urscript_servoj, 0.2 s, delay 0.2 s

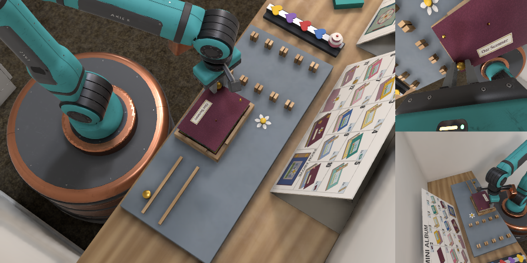R joints 4 -15 121 0 74 -144, 487 -30 95, 0 0 -100, -65 -76 0, 20. Base. Camera 584 -568 1140, -11 36 -93, 98 17 -5
servoj([0.0692, -0.2685, 2.1147, -0.0012, 1.2934, -2.5089])
rq_move(209)
set_base([0.000, 0.000, 0.0000])

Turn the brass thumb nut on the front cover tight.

servoj([0.0713, -0.2672, 2.1139, -0.0004, 1.2955, -1.4698])
rq_move(255)
